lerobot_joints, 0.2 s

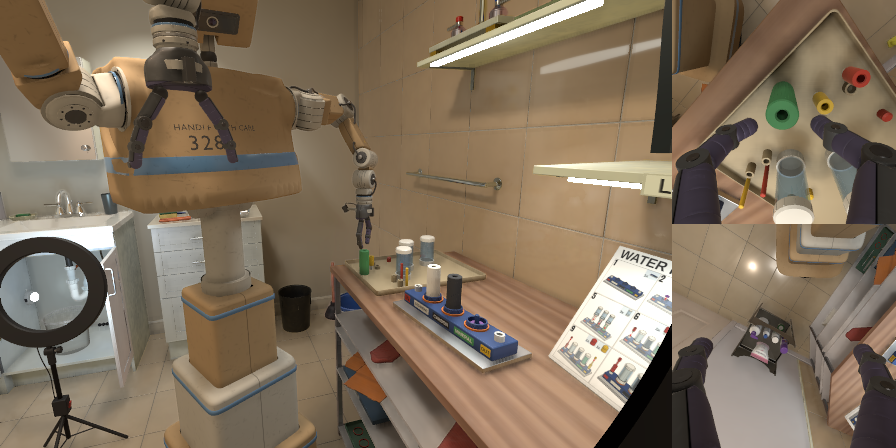R joints 133 28 -95 120 -83 40 93, 293 -187 1272, 0 0 -100, 0 100 0, 126, tips 0 -74 146, 0 74 147. L joints 72 120 -132 114 -33 -11 4, -1 557 924, 0 0 -100, -36 93 0, 48, tips 0 33 146, 0 -32 146. Torso joints 664. Base. Camera 847 -421 1286, -70 68 -22, 70 71 -2
{"right_j1.pos": 132.9, "right_j2.pos": 27.7, "right_j3.pos": -95.0, "right_j4.pos": 120.3, "right_j5.pos": -83.3, "right_j6.pos": 40.3, "right_j7.pos": 93.5, "right_grip.pos": 100, "right_thumb_x.pos": 0.0, "right_thumb_y.pos": -74.4, "right_thumb_z.pos": 146.1, "right_index_x.pos": 0.0, "right_index_y.pos": 73.6, "right_index_z.pos": 146.7, "left_j1.pos": 72.2, "left_j2.pos": 120.5, "left_j3.pos": -132.3, "left_j4.pos": 113.5, "left_j5.pos": -32.5, "left_j6.pos": -10.9, "left_j7.pos": 4.1, "left_grip.pos": 38, "left_thumb_x.pos": 0.0, "left_thumb_y.pos": 32.8, "left_thumb_z.pos": 145.6, "left_index_x.pos": 0.0, "left_index_y.pos": -32.2, "left_index_z.pos": 146.3, "t1.pos": 664.1, "forward.pos": 0.0, "left.pos": 0.0, "turn_left.pos": 0.0}

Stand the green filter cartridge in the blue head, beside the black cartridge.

{"right_j1.pos": 134.1, "right_j2.pos": 27.4, "right_j3.pos": -94.8, "right_j4.pos": 119.1, "right_j5.pos": -84.1, "right_j6.pos": 41.7, "right_j7.pos": 92.3, "right_grip.pos": 100, "right_thumb_x.pos": 0.0, "right_thumb_y.pos": -74.4, "right_thumb_z.pos": 146.1, "right_index_x.pos": 0.0, "right_index_y.pos": 73.6, "right_index_z.pos": 146.8, "left_j1.pos": 72.7, "left_j2.pos": 120.6, "left_j3.pos": -132.5, "left_j4.pos": 113.9, "left_j5.pos": -32.5, "left_j6.pos": -11.5, "left_j7.pos": 4.4, "left_grip.pos": 38, "left_thumb_x.pos": 0.0, "left_thumb_y.pos": 32.4, "left_thumb_z.pos": 145.1, "left_index_x.pos": 0.0, "left_index_y.pos": -32.1, "left_index_z.pos": 146.4, "t1.pos": 655.8, "forward.pos": 0.2, "left.pos": 0.0, "turn_left.pos": 0.0}
